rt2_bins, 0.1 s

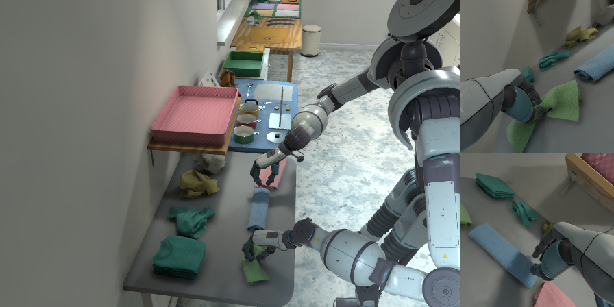R 527 -68 841, 9 -1 -100, 98 18 8, 15, tips 21 40 154, 30 75 154, 6 76 154. L 523 291 772, 29 -3 -96, -95 11 -29, 6, tips 22 -48 153, 30 -74 155, 6 -74 154. Base. Camera 456 1285 1892, 13 -82 -56, -99 -15 -1

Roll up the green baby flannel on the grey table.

0 128 128 128 128 128 128 223 128 128 128 128 128 128 128 128 128 128 128 128 128 128 128 211 128 131 128 128 126 128 128 127 128 128 128 128
